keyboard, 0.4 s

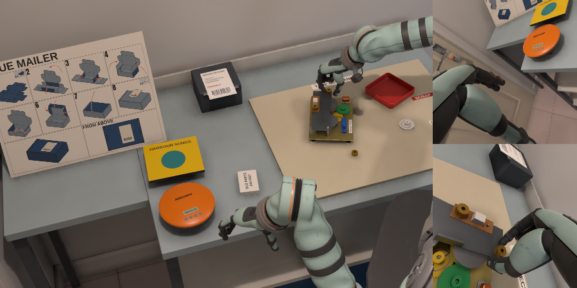R 212 1156 1308, 1 100 -1, -85 1 52, 12, tips 13 23 104, 13 56 105, 5 38 53. L -17 1028 740, 0 100 0, 92 0 -40, 81, tips 13 10 103, 18 -89 104, 3 -89 105. Base. Camera 1222, -6 71 70, 100 8 0

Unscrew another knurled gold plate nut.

R> a1 r1 w2 e44 x1 middle 0 0 5
